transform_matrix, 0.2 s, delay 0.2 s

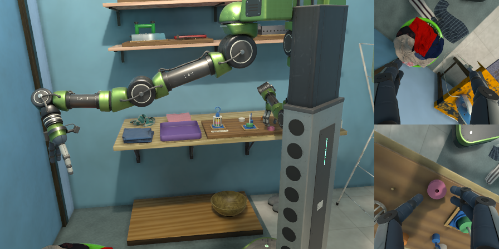R 395 -496 70, 1 1 -100, 10 100 1, 52, tips 0 -35 145, 12 34 147, -12 34 147. L 404 794 222, 0 0 -100, -100 0 0, 126, tips 0 75 145, 12 -74 147, -12 -74 147. Base. Camera -667 1106 676, 73 -62 -30, -66 -75 -4
right matrix: -0.995 0.096 0.006 0.395 0.096 0.995 0.005 -0.496 -0.006 0.006 -1.000 0.070; gripper: 0.052; thumb: 0.000 -0.035 0.145; index: 0.012 0.034 0.147; middle: -0.012 0.034 0.147
left matrix: 0.000 -1.000 0.000 0.404 -1.000 0.000 0.002 0.794 -0.002 0.000 -1.000 0.222; gripper: 0.126; thumb: 0.000 0.075 0.145; index: 0.012 -0.074 0.147; middle: -0.012 -0.074 0.147
base: 0.000 0.000 0.000

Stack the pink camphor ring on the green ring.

right matrix: -0.995 0.097 0.003 0.394 0.097 0.995 0.003 -0.496 -0.003 0.004 -1.000 0.064; gripper: 0.050; thumb: 0.000 -0.033 0.145; index: 0.012 0.032 0.147; middle: -0.012 0.032 0.147
left matrix: 0.000 -1.000 -0.001 0.404 -1.000 0.000 0.001 0.795 -0.001 0.001 -1.000 0.222
